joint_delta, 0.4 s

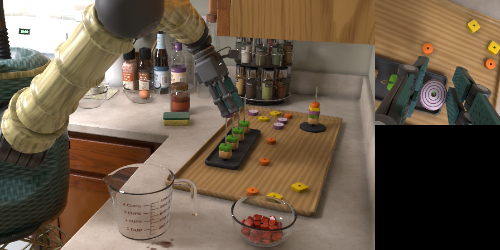R joints 154 43 45 126 99 81 108, 623 -256 1097, 37 -34 -86, -68 -74 1, 35. Torso joints 521. Base. Camera 76 -1314 1490, 34 87 -36, 93 -37 0

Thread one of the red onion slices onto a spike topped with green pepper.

R469496477528456468544496 B500500500
